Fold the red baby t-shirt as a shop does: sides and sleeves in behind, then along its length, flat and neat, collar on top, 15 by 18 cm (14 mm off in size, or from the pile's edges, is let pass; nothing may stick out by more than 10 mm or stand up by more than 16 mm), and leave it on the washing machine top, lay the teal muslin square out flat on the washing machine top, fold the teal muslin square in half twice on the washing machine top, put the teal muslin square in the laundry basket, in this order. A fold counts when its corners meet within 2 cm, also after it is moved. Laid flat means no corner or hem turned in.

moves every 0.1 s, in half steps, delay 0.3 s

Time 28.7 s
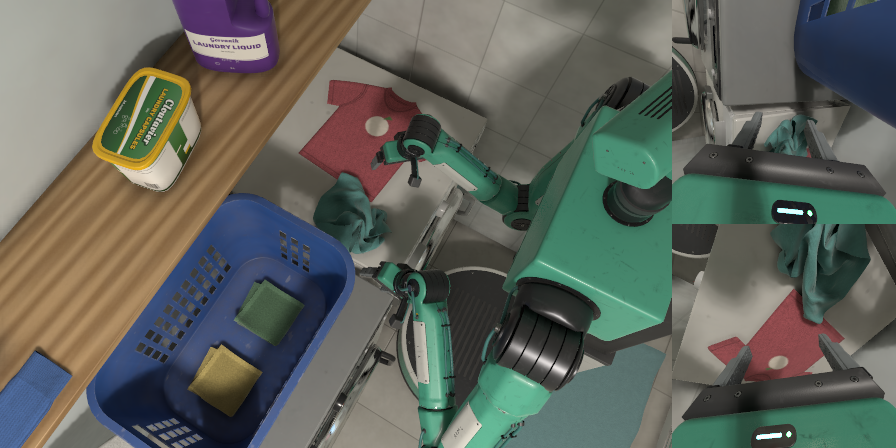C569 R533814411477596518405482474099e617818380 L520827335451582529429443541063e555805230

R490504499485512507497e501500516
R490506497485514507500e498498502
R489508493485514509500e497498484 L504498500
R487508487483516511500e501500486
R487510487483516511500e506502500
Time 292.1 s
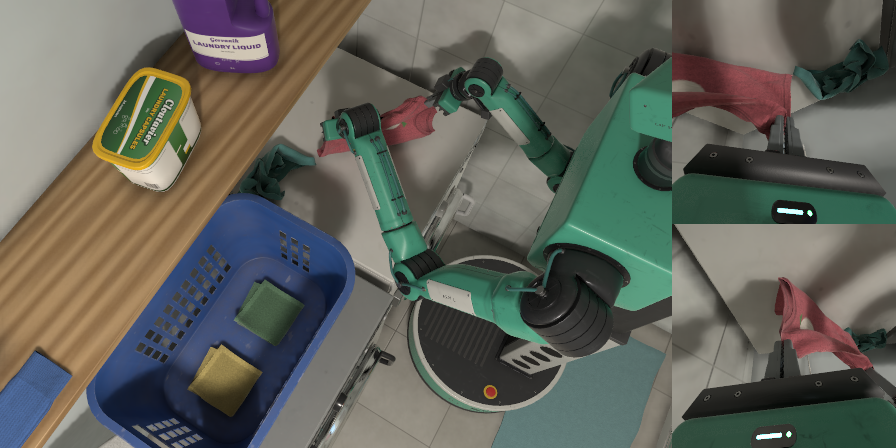C569 R557805455453584528455505411002e647814404 L496806430469586540407482468004e546795329

R476466528505498506500 L501466486512478499500
R474466524505498506500 L501466486512480499500
R474468522506498504500 L501468488512482497500
R474466520504498502500 L501468488512482497500
R474466518504498502500 L501466488512482495500
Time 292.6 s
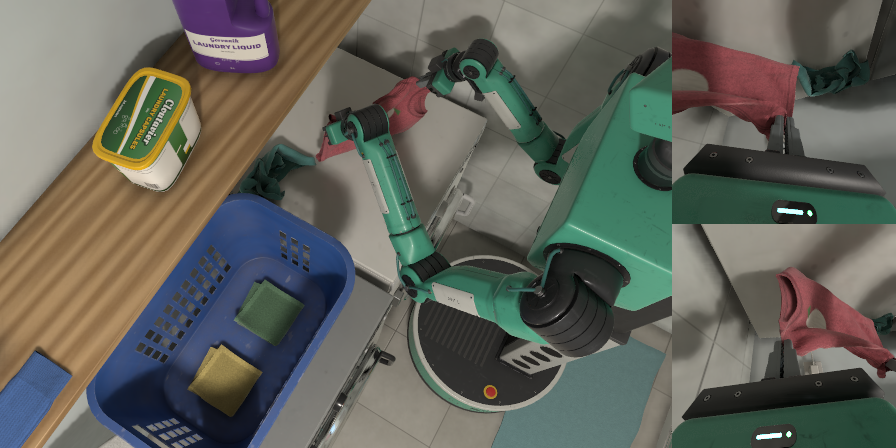C569 R549795464447579531457507410002e640813413 L496797426461582543416488447003e550797329

R474468518 L501468488512484495500
R474468518502498502500 L499470488512484497500
R475468516504498502500 L499470490512484497500
R475470516 L501470490512484495500
R477470516504498502500 L503470490510486497500
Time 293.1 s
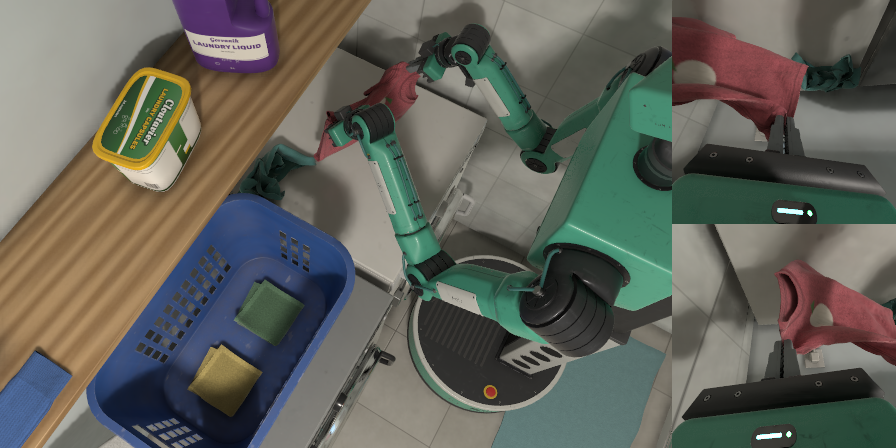C569 R543788469446577533458509410002e631810420 L496789424458579545424497435003e554798330

R479472514 L501474490508486497500
R479472512 L501474490510486497500
R479474512502500502500 L501474492510488497500
R479474512504498502500 L501476492508490497500
R481476510 L501476492508490497500e494494503
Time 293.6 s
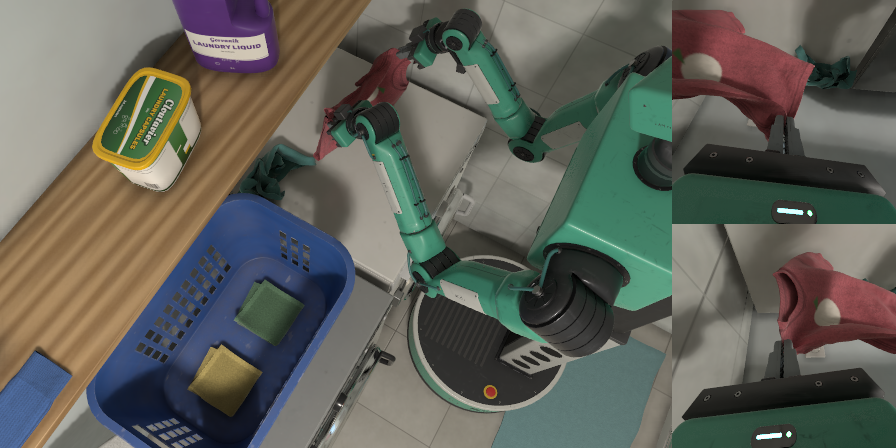C569 R536781474444576533460510409002e623806426 L495782422455576546434506425003e557798333

R483478509 L500478494508488499500e486494497
R483480507 L500480494506490499500e482496497
R486482505502500502500 L500482494506492497500e484496497
R492488503 L500488494e490496497
L502494496502498500500e496498500
